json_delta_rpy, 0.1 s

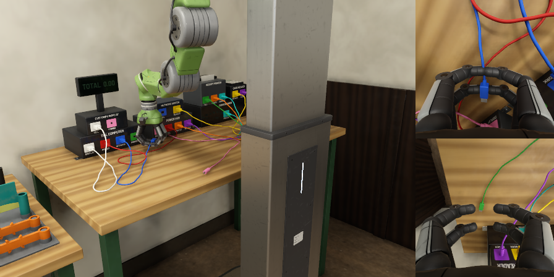R 406 -549 145, 0 0 -100, -2 100 0, 28, tips 19 -22 131, 18 22 131, -18 22 131, -18 -22 131. L 436 119 20, 0 0 -100, 80 60 0, 0, tips 18 4 129, 18 -5 129, -18 -12 128, -18 12 127. Base. Camera -724 810 477, 73 -61 -31, -65 -76 -2

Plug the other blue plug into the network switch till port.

{"left": {"position": {"x": -0.1, "y": -0.1, "z": 0.7}}}
